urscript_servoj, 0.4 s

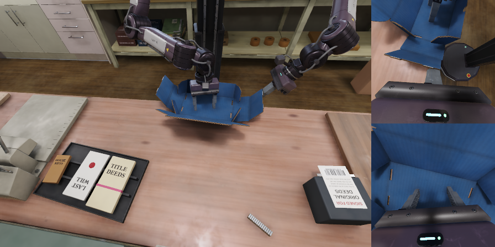R joints 13 22 -43 98 -63 -71 104, 391 -66 817, 22 1 -98, 6 -100 0, 70. L joints 18 52 -40 97 -67 -4 14, 384 169 859, -4 -57 -82, -100 7 0, 0. Torso joints 831. Base. Camera 908 -124 1390, -60 -4 -80, 3 100 -7
servoj([0.2210, 0.3904, -0.7575, 1.7021, -1.1011, -1.2421, 1.8226]) # right
rq_move(94) # right
servoj([0.3134, 0.9139, -0.6973, 1.6853, -1.1683, -0.0633, 0.2405]) # left
rq_move(255) # left
set_torso([0.831])
set_base([0.000, 0.000, 0.0000])

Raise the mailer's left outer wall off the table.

servoj([0.2281, 0.4053, -0.7924, 1.6900, -1.0584, -1.2203, 1.8072]) # right
rq_move(95) # right
servoj([0.5646, 0.7420, -0.8768, 1.7809, -1.2733, -0.2766, 0.5688]) # left
rq_move(254) # left
